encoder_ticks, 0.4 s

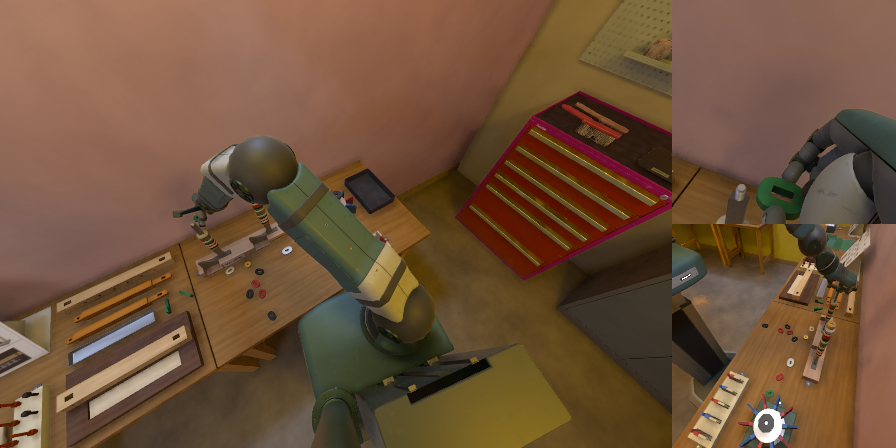R joints -37 47 92 -3 39, 583 442 306, -6 43 -90, 99 13 0, 13, tips 17 25 107, 17 64 108, 7 44 69. Torso joints 780. Base. Camera 5 150 978, 51 -18 -84, -33 -94 0
1622,2580,3094,2019,2492,13,17,25,107,17,64,108,7,44,69,780,0,0,2048

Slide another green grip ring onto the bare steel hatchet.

1619,2589,3066,2035,2495,11,17,27,106,18,62,107,7,44,69,780,0,0,2048
